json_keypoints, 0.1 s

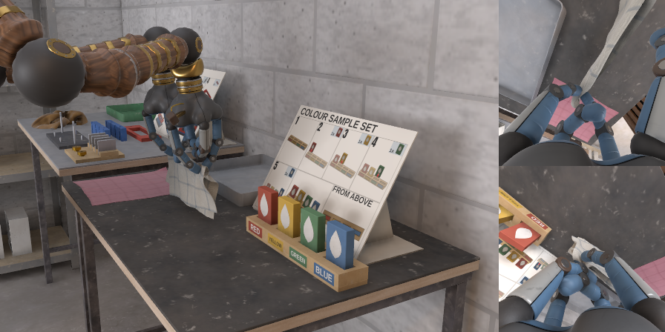R 638 -177 149, 11 2 -99, -17 99 0, 0, tips 0 22 143, 11 0 178, 0 -23 105, -9 0 177. L 605 8 149, 10 2 -99, -9 -100 -3, 94, tips 0 139 161, 12 -1 178, 0 26 113, -8 2 177. Base. Camera 374 -1431 487, 28 92 -26, 96 -30 -1
{"right": {"points": [624.4, -179.6, 268.3, 639.7, -187.3, 149.1, 636.3, -167.6, 149.1], "thumb": [0.0, 22.3, 143.4], "index": [11.3, 0.1, 178.4], "middle": [0.0, -22.9, 104.7], "ring": [-8.8, 0.5, 177.3]}, "left": {"points": [592.2, 6.1, 268.4, 599.8, -48.5, 147.5, 609.6, 65.0, 150.6], "thumb": [0.0, 139.1, 160.6], "index": [11.6, -0.9, 178.4], "middle": [0.0, 25.6, 113.2], "ring": [-7.7, 1.6, 176.7]}, "base": [0.0, 0.0, 0.000]}

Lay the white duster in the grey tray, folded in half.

{"right": {"points": [651.1, -157.5, 298.1, 673.5, -163.4, 179.9, 669.7, -143.7, 179.9], "thumb": [0.0, 30.3, 132.7], "index": [3.5, -0.2, 174.2], "middle": [0.0, -24.5, 108.5], "ring": [-3.3, -0.4, 174.0]}, "left": {"points": [617.0, 27.6, 298.1, 632.4, -25.0, 177.0, 640.6, 88.7, 182.5], "thumb": [0.0, 138.5, 161.2], "index": [3.9, 0.2, 173.9], "middle": [0.0, 25.7, 114.0], "ring": [-3.1, 0.0, 174.1]}, "base": [0.1, 0.1, 0.000]}
